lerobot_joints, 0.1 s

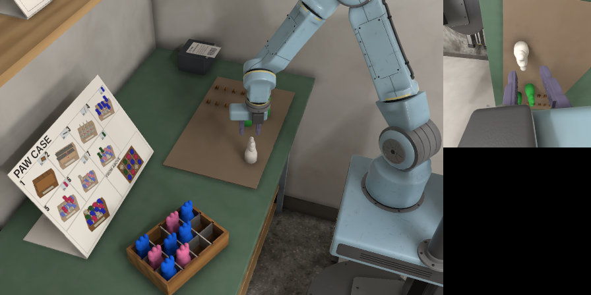R joints 35 32 37 125 -46 39 -92, 464 -45 936, 0 0 -100, 94 34 0, 35. Torso joints 542. Base. Camera 202 998 1866, 24 -69 -68, -94 -34 1
{"j1.pos": 35.0, "j2.pos": 32.4, "j3.pos": 36.8, "j4.pos": 124.6, "j5.pos": -45.9, "j6.pos": 39.3, "j7.pos": -91.8, "grip.pos": 48, "t1.pos": 542.5, "forward.pos": 0.0, "left.pos": 0.0, "turn_left.pos": 0.0}

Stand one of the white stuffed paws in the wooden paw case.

{"j1.pos": 35.4, "j2.pos": 33.5, "j3.pos": 35.6, "j4.pos": 125.1, "j5.pos": -47.2, "j6.pos": 37.5, "j7.pos": -92.1, "grip.pos": 48, "t1.pos": 542.5, "forward.pos": 0.0, "left.pos": 0.2, "turn_left.pos": 0.0}
